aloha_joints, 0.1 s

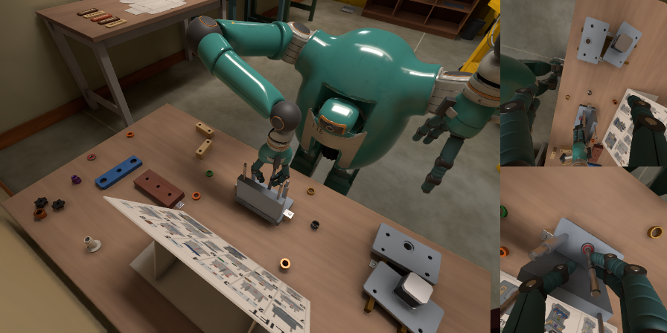R joints 107 50 -91 115 -84 76 141, 392 -83 104, 3 -5 -100, -57 82 -5, 20, tips 0 -19 146, 12 18 147, -12 18 147. L joints 113 84 -61 122 -55 104 83, 319 224 333, 1 0 -100, 98 22 0, 126, tips 0 75 145, 12 -74 147, -12 -74 147. Torso joints 471. Base. Camera 816 104 682, -56 -34 -75, -57 82 6
[1.979, 1.458, -1.058, 2.129, -0.955, 1.820, 1.453, 1.00, 0.000, 0.075, 0.145, 0.012, -0.074, 0.147, -0.012, -0.074, 0.147, 1.876, 0.879, -1.586, 2.013, -1.471, 1.323, 2.464, 0.16, 0.000, -0.019, 0.146, 0.012, 0.018, 0.147, -0.012, 0.018, 0.147, 0.471, 0.000, 0.000, 0.000]

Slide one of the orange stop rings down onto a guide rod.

[1.974, 1.457, -1.061, 2.130, -0.957, 1.817, 1.452, 1.00, 0.000, 0.075, 0.145, 0.012, -0.074, 0.147, -0.012, -0.074, 0.147, 1.922, 0.897, -1.572, 2.011, -1.412, 1.345, 2.445, 0.20, 0.000, -0.023, 0.146, 0.012, 0.022, 0.147, -0.012, 0.021, 0.147, 0.472, 0.000, 0.000, 0.000]
